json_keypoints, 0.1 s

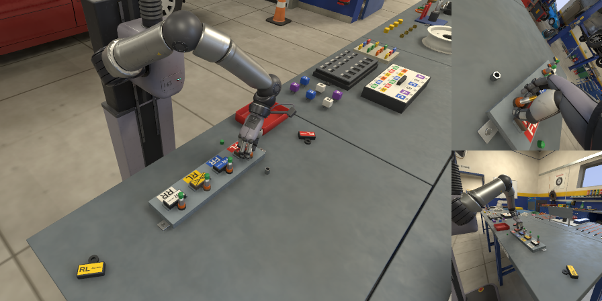R 451 21 889, 0 0 -100, 18 -98 0, 30, tips 13 18 104, 20 61 105, 5 60 105, -9 34 55. Base. Camera 852 -548 1524, -49 55 -68, 72 69 4
{"arm": {"points": [450.8, 21.7, 1008.6, 446.0, 45.9, 888.6, 455.2, -3.2, 888.7], "thumb": [12.7, 18.0, 104.2], "index": [19.8, 60.8, 105.2], "middle": [5.3, 60.3, 105.2], "ring": [-8.6, 34.1, 55.0]}, "base": [0.0, 0.0, 0.000]}

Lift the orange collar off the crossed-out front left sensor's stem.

{"arm": {"points": [451.1, 21.7, 1008.7, 446.8, 43.3, 888.6, 455.0, -0.6, 888.7], "thumb": [12.7, 22.0, 104.2], "index": [19.8, 55.8, 105.2], "middle": [5.3, 55.3, 105.2], "ring": [-8.6, 34.1, 55.1]}, "base": [-0.1, -0.1, 0.000]}
